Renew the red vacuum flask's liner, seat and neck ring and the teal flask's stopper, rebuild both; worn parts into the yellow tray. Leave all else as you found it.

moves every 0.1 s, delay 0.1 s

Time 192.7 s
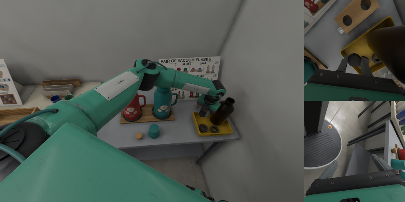C550 R535690262433568529456432558110e550644155 L584668362500600500573500431038e498580349 E527550

L499523498
L500523499
L500520499
L499514500
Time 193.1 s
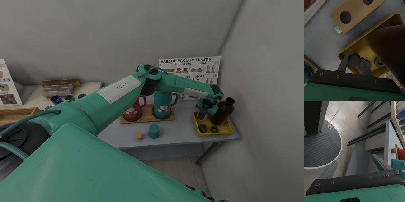C550 R535690262433568529456432558110e550644155 L584675362500600500573500431038e500586346 E527550

L499507500500500500500
L499502499
hold
hold
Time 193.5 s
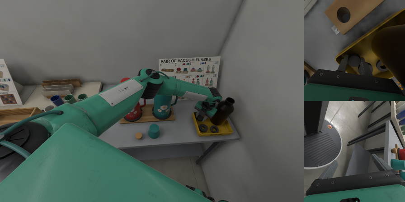C550 R535690262433568529456432558110e550644155 L584680362500600500573500431038e501588345 E527550

L499499500
hold
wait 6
L499499499500500500512
hold
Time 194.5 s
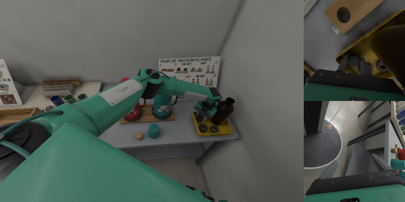C550 R535690262433568529456432558110e550644155 L584680362500600500572500431038e501588345 E527550

hold
hold
L499496499
L499486499
L498476499
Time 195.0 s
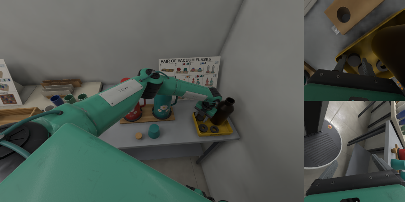C550 R535690262433568529456432558110e550644155 L584680362499600500572500431050e500588345 E527550

L494472496
L487473491500499500500
L474477482500497500500
L461483474500496500506
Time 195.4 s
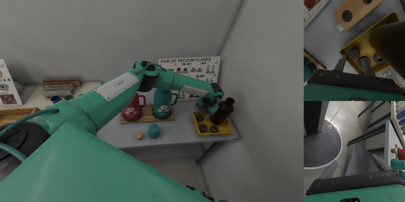C550 R535690262433568529456432558110e550644155 L582670360500600500573500431050e495581350 E527550

L451489468499495500500
L447494466499495500500
L444498466500494500500
L444500467500494501500
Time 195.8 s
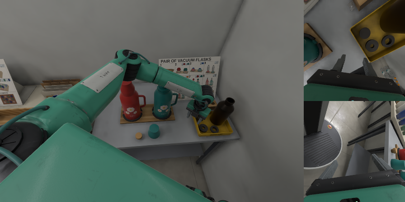C550 R535690262433568529456432558110e550644155 L564665348500600500577500436056e478575358 E527550

L442500471499494501500
L440500475499495501500e454495506
L437500480499495500500e449493504
L437500485499494500500
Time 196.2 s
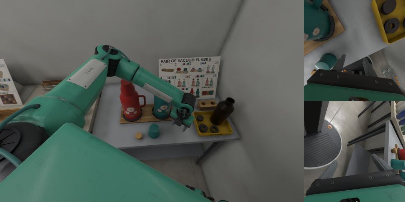C550 R535690262433568529456432558110e550644155 L540664337500600501582500443056e458573362 E527550

L436500490500494501500
L436501493500494501500
L436502495500495501500e439494490
L438505497500495501500e441494486
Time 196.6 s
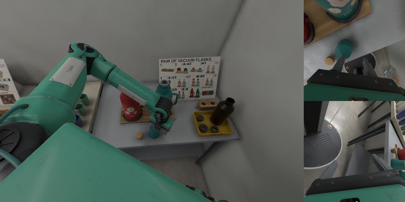C550 R535690262433568529456432558110e551644155 L517664332500600501586500449056e434571361 E527550

L444510498500495501500e446497484
L454516498499496500500
L471518499
L486516499500499501500
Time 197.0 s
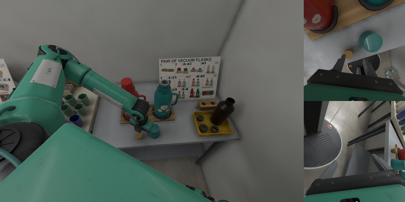C550 R536690262433568529456432558110e551644156 L493668332500600500590500456056e412570355 E527550

L496509499
L500502499
hold
hold
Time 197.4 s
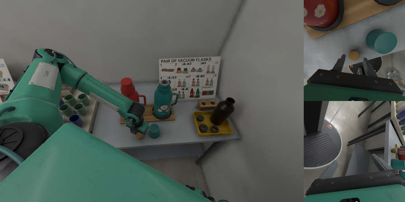C550 R536690262433568529456432558110e551644156 L487673332500600500590500457056e410572353 E527550

hold
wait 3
L501499498
L502500498
hold
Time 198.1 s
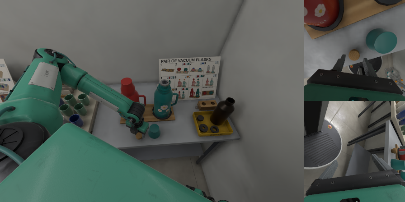C550 R536689262433568529456432558110e551644156 L487673332500600500590500457056e410572353 E527550

hold
hold
L499507500
L499516502
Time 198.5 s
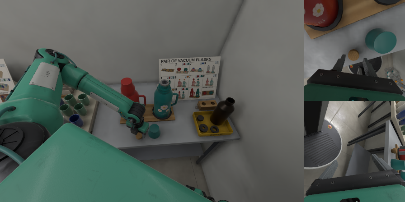C550 R536689262433568529456432558110e551644156 L487673331499600500590500457056e410572353 E527550

L500518501
L500514500e506507501
L500508499e504501502
L501502499501500499460
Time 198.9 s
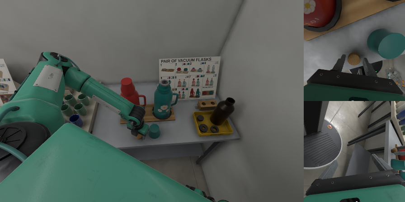C550 R536690262433568529456432558110e551644155 L487680332499600500590500457056e412576353 E527550

L501499499501500500460
L500499499500500500460
L500499499500500500490
L500497499500500500490
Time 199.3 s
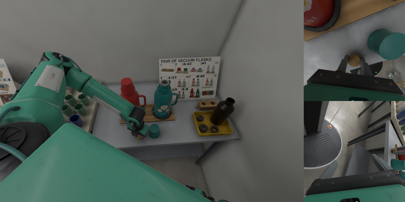C550 R536690262433568529456432558110e551644156 L487681332500600500590500457038e413576354 E527550

L500485499500500500490
L501470500500499500500
L502453500500497500500
L505441501500496500500e487470498
